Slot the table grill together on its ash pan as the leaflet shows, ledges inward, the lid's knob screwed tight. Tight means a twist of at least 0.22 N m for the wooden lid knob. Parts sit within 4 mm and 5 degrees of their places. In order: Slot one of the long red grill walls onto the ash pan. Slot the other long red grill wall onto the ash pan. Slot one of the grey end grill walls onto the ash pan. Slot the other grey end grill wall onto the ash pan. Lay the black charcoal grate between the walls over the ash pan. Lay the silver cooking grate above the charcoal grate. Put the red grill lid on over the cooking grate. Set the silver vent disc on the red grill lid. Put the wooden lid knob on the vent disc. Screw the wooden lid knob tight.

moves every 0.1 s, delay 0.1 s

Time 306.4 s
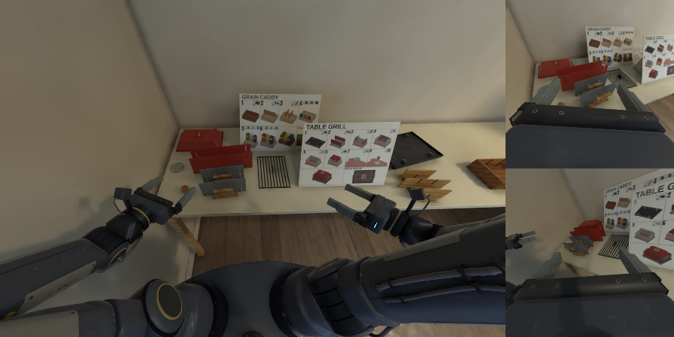C551 R566613321432523570573532560110e574532260 L444614330533529590593502464110e428532234

hold
R500497500 L500497500e500497500
R500490500e500490500 L500490499e500490500
R500482499e500482500 L500482499e500482500
R500476499e498478499 L500476499e501478498
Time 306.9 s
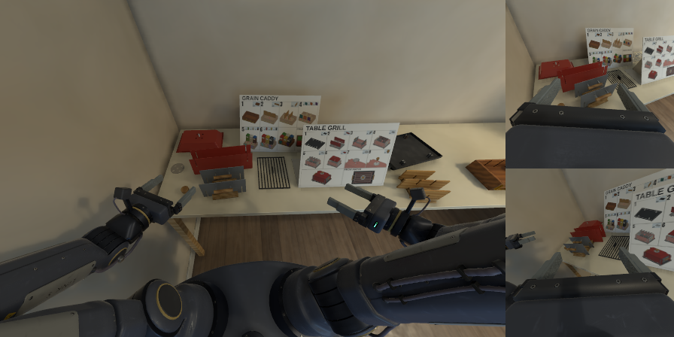C551 R566613321432523570573532560110e573533260 L444614330533529590593502464110e428534234

R500475499e497478499 L499476500e502479496
R500477500e498479499 L499477500e502480498
R500483500e504481502 L500483499e497479505
R500491500e505488503 L500491499e496486506
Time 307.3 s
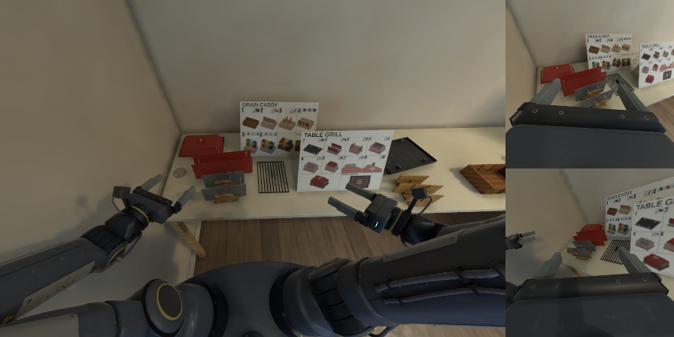C551 R566612321432523570573532560110e572532259 L444613331533529590593502464110e429534233

hold
hold
hold
hold
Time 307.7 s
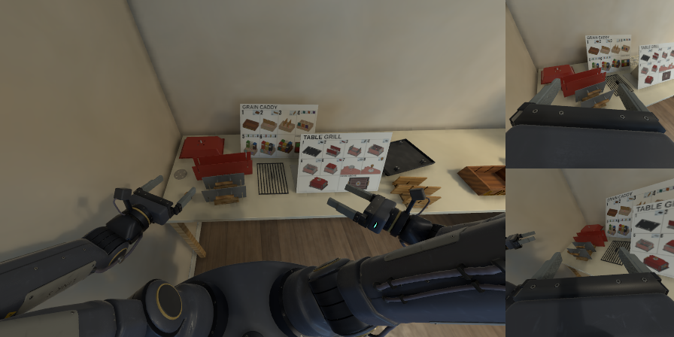C551 R566613321432523570573532560110e574532260 L444614330533529590593502464110e428532235

L502502505499502501488
L505507511498505503476
L508514520495509505500
L511520529493513508464
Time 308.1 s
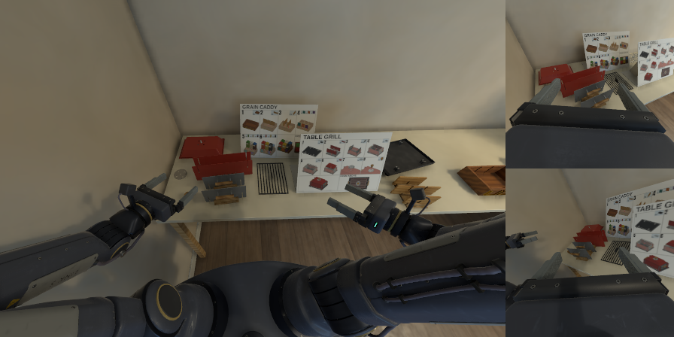C551 R566613321432523570573532560110e573532260 L445617334537532587591504460110e426533238

L515524536492517510500
L516528541491519511469
L516529542490519512500
L516529542490520512485
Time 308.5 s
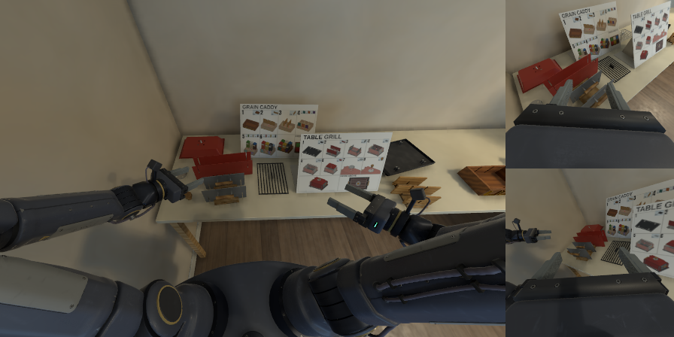C551 R566613321432523570573532560110e574532260 L452628350552549570577510437062e415537258

L516528542490520512500
L515528541490519511488
L515529541490520512500
L514530540490520513492
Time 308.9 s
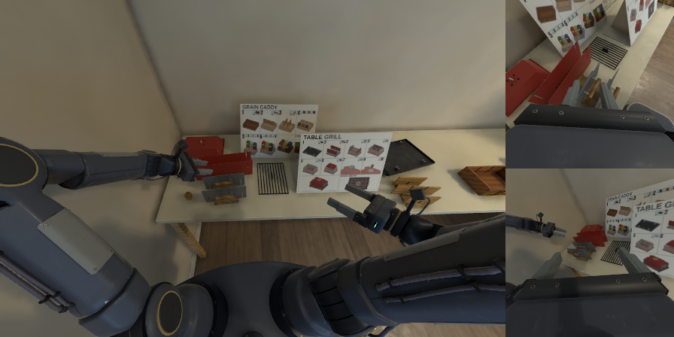C551 R566613321432523570573532560110e574532260 L459640369559567545552510415038e415545284

L513529541491519512500
L512527541491518511500
L511524538492516510500
L510520532495512508500
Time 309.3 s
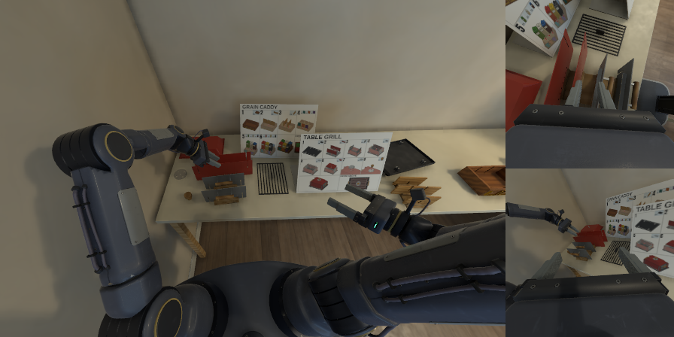C551 R566613321432523570573532560110e573532259 L464653386555582516524503403030e429559309

L507513522498507505500
R499499498 L504508514499503502500
L501502506
L499500501501500500500
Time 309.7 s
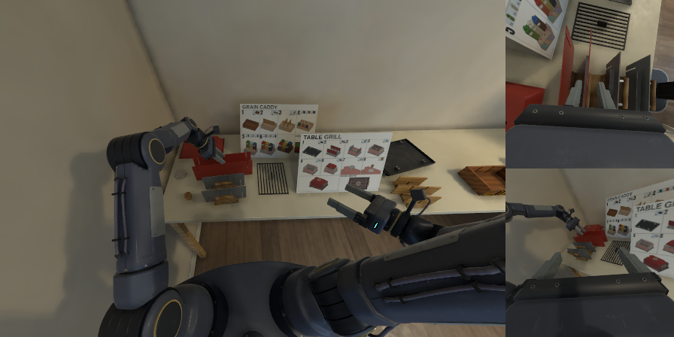C551 R566613321432523570573532560110e573532259 L467659395551586507515499401030e437573321

hold
hold
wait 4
L499498498
hold
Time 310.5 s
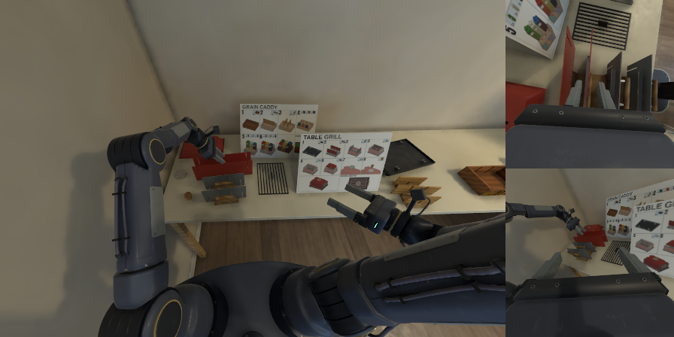C551 R566613321432523570573532560110e573532259 L467659395551586508515500401030e437573321

L500499499
hold
L500501499
L499504499
L499509499
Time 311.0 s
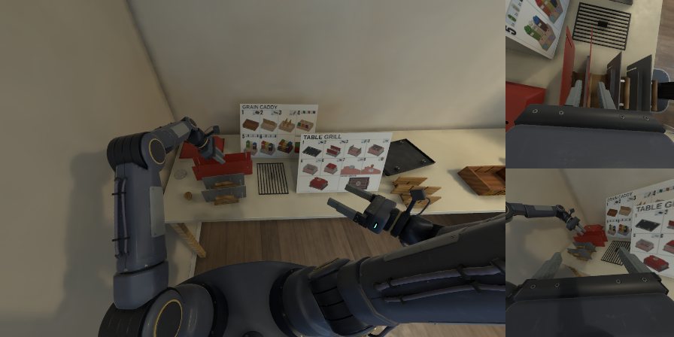C551 R566613321432523570573532560110e573532259 L467659395551586508515500401030e437573321

L500515499
L500519499
L500521498
L500519499
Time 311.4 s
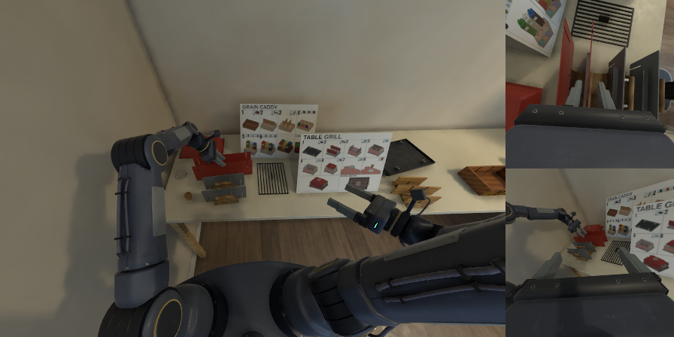C551 R566613321432523570573532560110e573532259 L467665395551586508515500401030e437576322

L499516499
L499512499
L500506499500500500500
L500503499
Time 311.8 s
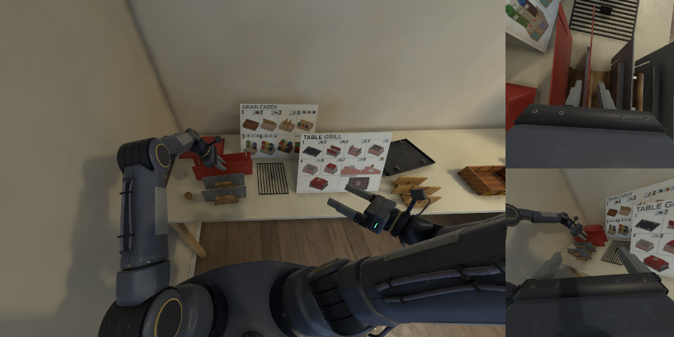C551 R566613321432523570573532560110e573532259 L467673395551586508515500401030e437580324

hold
hold
L499499499500500500470
hold
L500499499
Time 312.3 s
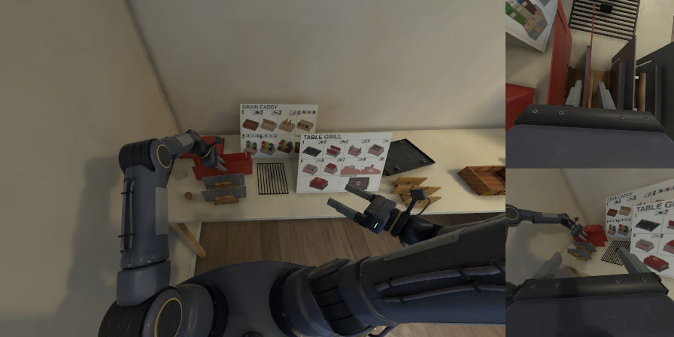C551 R566613321432523570573532560110e573532259 L467674395551586507515500401030e437581325

hold
hold
hold
hold
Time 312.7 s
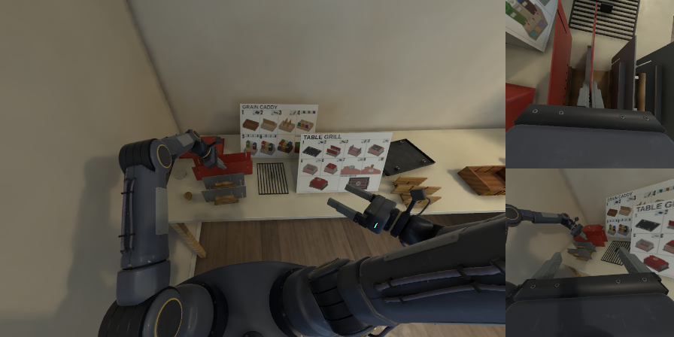C551 R566613321432523570573532560110e573532259 L467674395551586508515500401002e437581325

hold
L500493499
L500486499
L500471499
L500460498
L502450497500499499500
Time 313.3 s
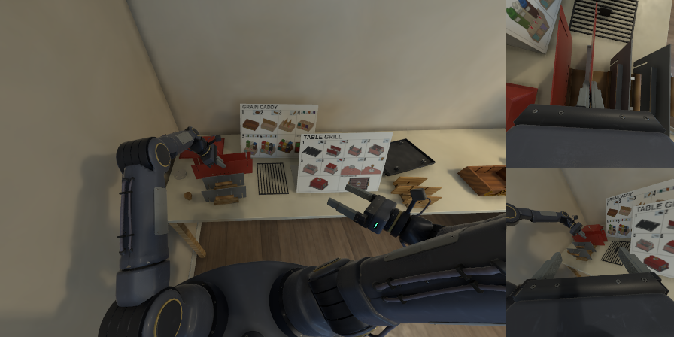C551 R566613321432523570573532560110e573532259 L467669395551586507515500401002e437578323

L506448494500498500500
L513453488501497500500
L521461480500496500500
L529472473500495499500
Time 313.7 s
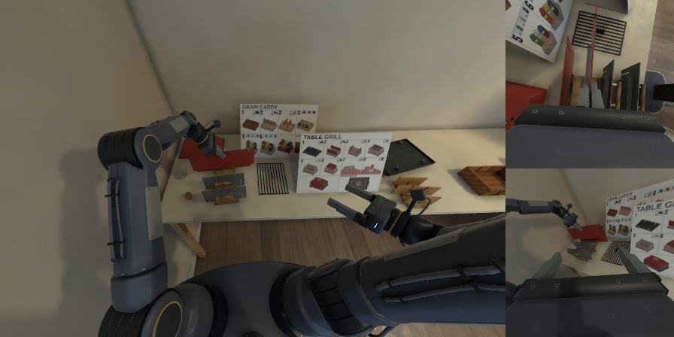C551 R566613321432523570573532560110e573532259 L470649392550586509518500402002e439565316

L535480469500495499500
L537485466500495500500
L538486466500495500500
L538486465500495499500
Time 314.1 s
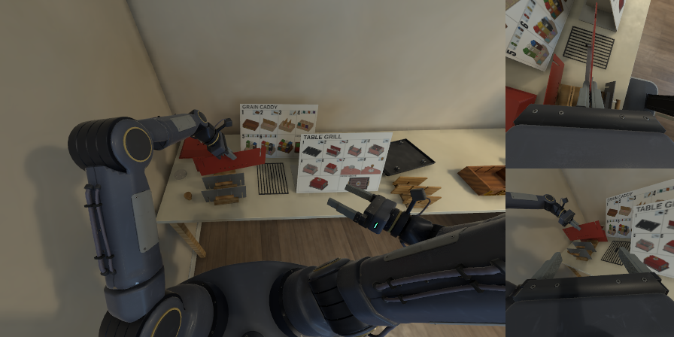C551 R566613321432523570573532560110e573532259 L485640380550586514526500403002e444551304

L538486465499495499500
L539486464499495500500
L538487465500495500500
L538487465500496500500
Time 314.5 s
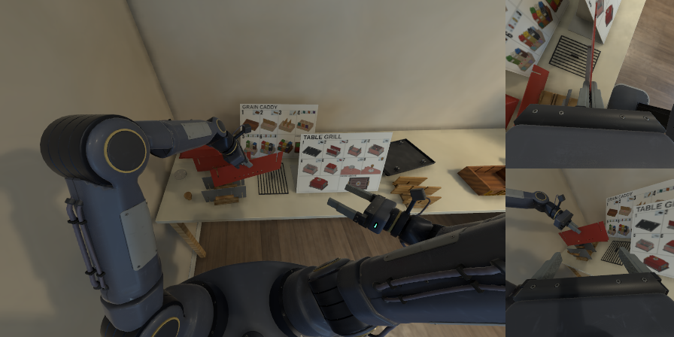C551 R566613321432523570573532560110e573532259 L502635365548586517534499406002e451542293

L538486465500496500500
L534487468500496499500
L528489473500497499500
L519492481
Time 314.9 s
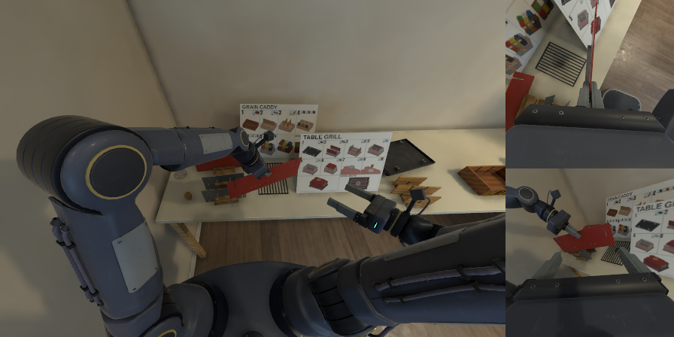C551 R566613321432523570573532560110e573532260 L518630351547586521541500409002e458536283

L512494488
L504496494
hold
hold
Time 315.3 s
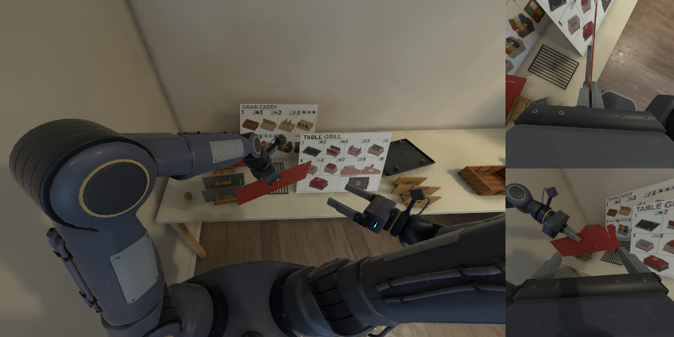C551 R566613321432523570573532560110e573532260 L525629346547586521542499409002e461535279

L499497498500499500500
B501497499
B504491498
B507484496
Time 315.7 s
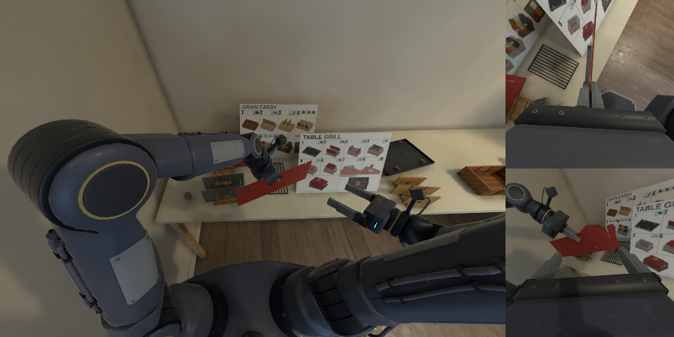C551 R566613321432523570573532560110e573532260 L525628346547586521543499410002e461535278

B509477494
B511471493
B514465492
B516460490
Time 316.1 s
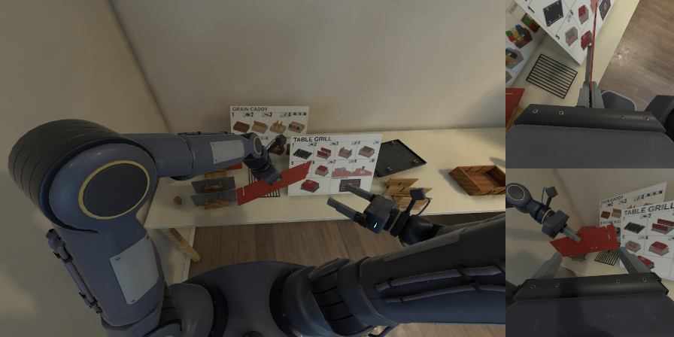C551 R566613321432523570573532560110e572532259 L525628346547586521543499410002e460535278

L500498500 B518455489
B520450488
B522446486
B523441485
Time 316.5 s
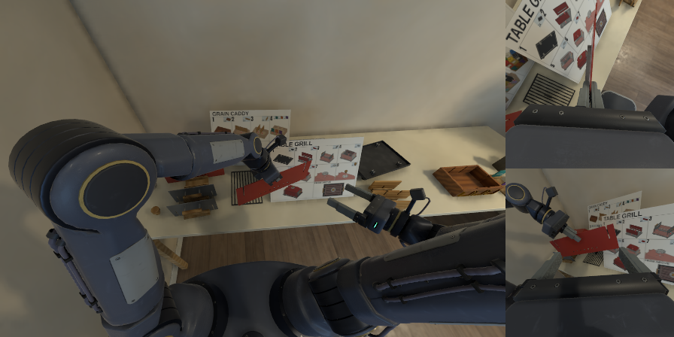C551 R566613321432523570573532560110e571532258 L525629346547586521543499410002e459535277

B525437485
B525437485
B526433483
B526435484
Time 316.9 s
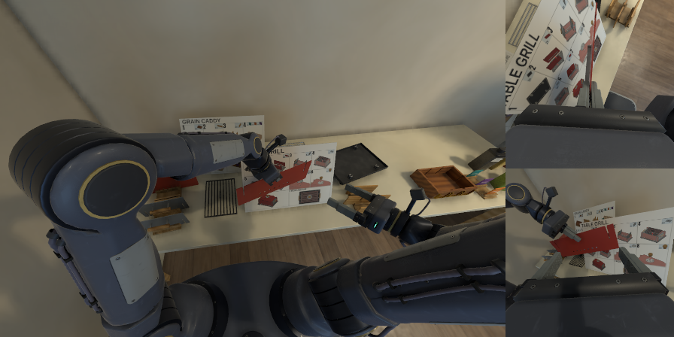C551 R566613321432523570573532560110e570532258 L525629346547586521543499410002e458535276

B526434484
B526433483
B526434484
B526435484
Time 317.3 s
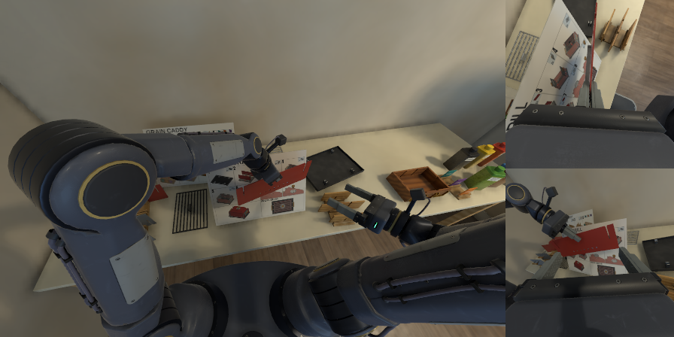C551 R566613321432523570573532560110e570532258 L525629346547586521543499410002e458535276

B525438485
B524439485
B522445486
B521449487
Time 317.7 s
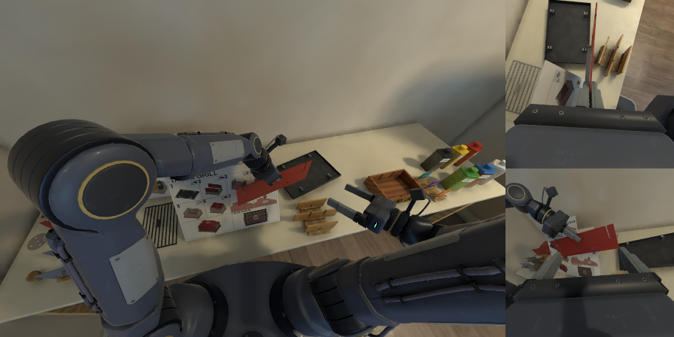C551 R566614321432523570573532560110e570532258 L525629345547586521543499410002e458535276

B519452488
B517457490
B515463491
B512469492
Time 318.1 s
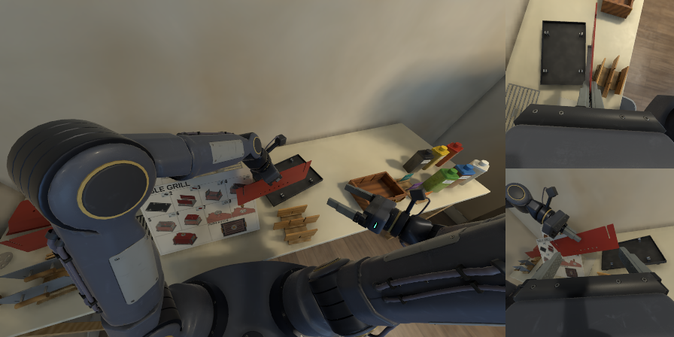C551 R565614321432523570573532560110e570532258 L525629345547586521543499410002e458535277

B510475494
B507482496
B505488497
B502494498
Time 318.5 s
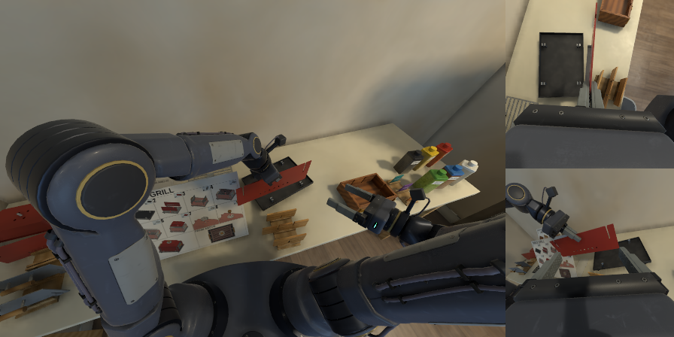C551 R565613321432523570573532560110e572531259 L524629345547586521543499410002e460535278

hold
hold
hold
hold
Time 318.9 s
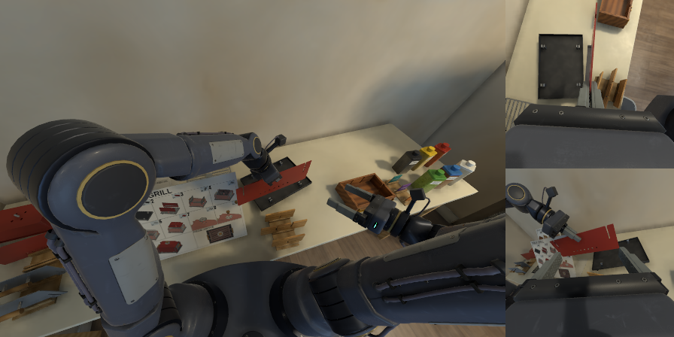C551 R566613321432523570573532560110e573532260 L525628346547586521543499410002e461535279

L502501502
L505506506500499500500
L511514513500498500500
L516520519500498500500
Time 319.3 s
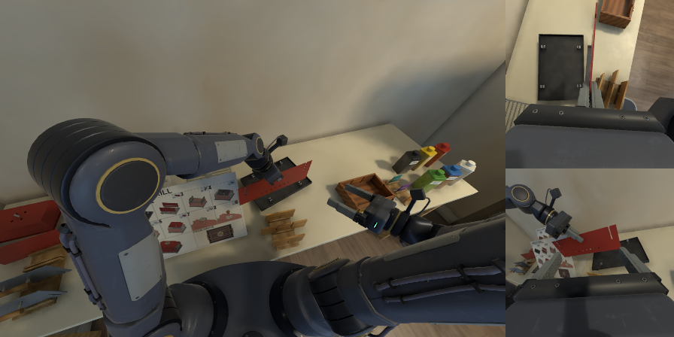C551 R566613321432523570573532560110e573532260 L527631348546586522544499410002e463536280

L521526524500497500500
L523530528501496499500
L524533527501497499500
L521534525501497500500
